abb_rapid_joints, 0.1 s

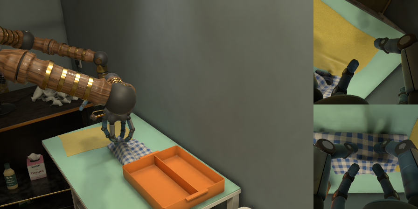R joints 30 65 -105 100 62 -81 32, 587 -18 97, 0 0 -100, 72 69 0, 50, tips 0 -35 179, 35 0 179, 0 35 179, -34 0 179. L joints 56 72 -106 92 71 -75 -66, 681 334 109, 0 -1 -100, 29 96 -1, 53, tips 0 37 179, 146 0 157, 0 -36 179, -146 0 157. Torso joints 485. Base. Camera 31 -1411 900, 44 80 -40, 86 -51 -7
T_ROB_R: MoveAbsJ [29.6,64.8,-104.7,100.4,61.7,-81.4,32.3], vmax, fine, tool0;
T_ROB_R: g_MoveTo 50.1;
T_ROB_R: Set_thumb [0.0,-34.7,179.0];
T_ROB_R: Set_index [35.2,0.0,179.1];
T_ROB_R: Set_middle [0.2,35.0,178.8];
T_ROB_R: Set_ring [-34.4,-0.1,178.6];
T_ROB_L: MoveAbsJ [55.6,71.9,-106.0,91.7,70.8,-74.9,-66.0], vmax, fine, tool0;
T_ROB_L: g_MoveTo 53.5;
T_ROB_L: Set_thumb [0.0,36.7,179.0];
T_ROB_L: Set_index [145.7,-0.2,157.3];
T_ROB_L: Set_middle [0.4,-36.4,178.8];
T_ROB_L: Set_ring [-145.6,0.0,157.4];
Set_torso [485.4];
Set_base [0.0,0.0,0.0];

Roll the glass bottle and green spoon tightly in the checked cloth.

T_ROB_R: MoveAbsJ [30.5,63.3,-106.3,102.9,59.6,-81.8,35.1], vmax, fine, tool0;
T_ROB_R: g_MoveTo 49.9;
T_ROB_R: Set_index [35.3,-0.1,179.0];
T_ROB_R: Set_middle [0.1,34.5,179.4];
T_ROB_R: Set_ring [-35.1,0.1,179.3];
T_ROB_L: MoveAbsJ [55.6,71.9,-106.0,91.7,70.8,-75.0,-65.9], vmax, fine, tool0;
T_ROB_L: g_MoveTo 53.4;
T_ROB_L: Set_thumb [0.0,36.0,179.0];
T_ROB_L: Set_index [145.4,-0.2,157.5];
T_ROB_L: Set_middle [0.4,-36.6,178.8];
T_ROB_L: Set_ring [-145.4,0.0,157.5];
Set_base [-0.1,-0.1,0.0];
